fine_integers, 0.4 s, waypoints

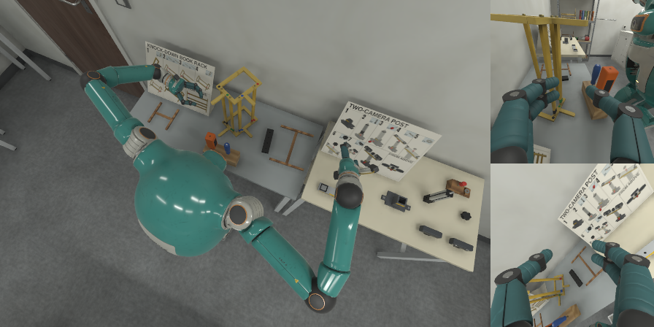R 417 -422 494, 81 14 -57, -30 -74 -60, 59, tips 0 -39 145, 12 37 146, -12 37 147. L 391 291 264, 7 -97 -25, -100 -7 0, 40, tips 0 29 145, 12 -28 146, -12 -27 146. Base. Camera -54 -293 1295, 28 18 -94, 57 -82 1
41670,-42232,49428,-23267,7831,-11280,5926,0,-3901,14511,1151,3724,14614,-1152,3746,14667,39129,29050,26402,14537,-13487,11258,3958,0,2928,14506,1152,-2753,14623,-1151,-2726,14625,0,0,0

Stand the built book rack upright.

41680,-42330,49357,-23275,7840,-11267,5971,0,-3846,14514,1151,3759,14607,-1151,3726,14663,39113,28985,26431,14555,-13487,11270,3986,0,2965,14495,1151,-2767,14558,-1151,-2784,14613,282,1482,-650
